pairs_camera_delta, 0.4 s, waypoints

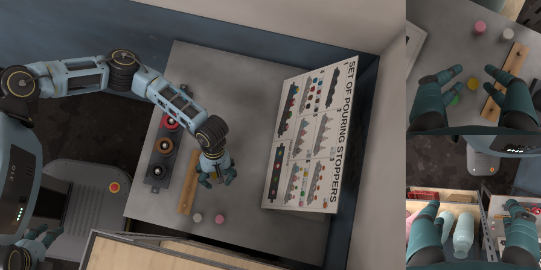R -344 270 912, 1 24 97, 16 -96 24, 112, tips 19 -66 131, 19 66 131, -19 66 131, -19 -66 131. L 42 129 1249, 9 62 78, -98 19 -4, 37, tips 19 27 131, 19 -26 131, -19 -27 131, -19 27 131. Base. Camera 1295, -1 -24 -97

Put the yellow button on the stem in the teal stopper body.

R: position x=+0 y=+0 z=+0 rotation rx=+0.0 ry=-0.1 rz=+0.0 thumb thumb_x=+0 thumb_y=+0 thumb_z=+0 index index_x=+0 index_y=+0 index_z=+0 middle middle_x=+0 middle_y=+0 middle_z=+0 ring ring_x=+0 ring_y=+0 ring_z=+0 | L: position x=+0 y=+5 z=+22 grip=-1 thumb thumb_x=+0 thumb_y=-1 thumb_z=+0 index index_x=+0 index_y=+0 index_z=+0 middle middle_x=+0 middle_y=+0 middle_z=+0 ring ring_x=+0 ring_y=+0 ring_z=+0 | base forward=+0 left=+0 turn_left=+0.0
